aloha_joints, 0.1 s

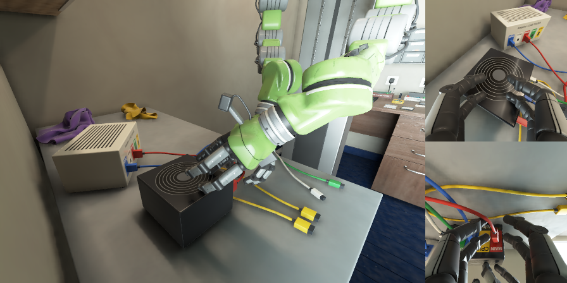R joints -36 3 52 36 3 -78 -30, 590 85 55, 52 1 -85, -4 100 -1, 25, tips 18 -21 147, 18 20 147, -18 20 147, -18 -20 146. L joints 4 24 42 18 72 -79 34, 707 70 117, 38 -67 -63, -87 -49 0, 36, tips 19 26 146, 18 -26 147, -18 -26 147, -18 27 147. Torso joints 749. Base. Camera 913 319 325, -62 -66 -41, -72 69 -2
[0.077, 0.411, 0.734, 0.317, 1.258, -1.378, 0.591, 0.29, 0.019, 0.026, 0.146, 0.018, -0.026, 0.147, -0.018, -0.026, 0.147, -0.018, 0.027, 0.147, -0.630, 0.051, 0.904, 0.633, 0.054, -1.353, -0.531, 0.20, 0.018, -0.021, 0.147, 0.018, 0.020, 0.147, -0.018, 0.020, 0.147, -0.018, -0.020, 0.146, 0.749, 0.000, 0.000, 0.000]

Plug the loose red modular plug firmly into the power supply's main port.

[0.073, 0.429, 0.688, 0.309, 1.251, -1.352, 0.557, 0.29, 0.019, 0.027, 0.146, 0.018, -0.027, 0.147, -0.018, -0.034, 0.148, -0.018, 0.024, 0.148, -0.625, 0.036, 0.925, 0.640, 0.087, -1.375, -0.545, 0.19, 0.018, -0.020, 0.146, 0.018, 0.021, 0.147, -0.018, 0.020, 0.146, -0.018, -0.020, 0.146, 0.748, 0.000, 0.000, 0.000]
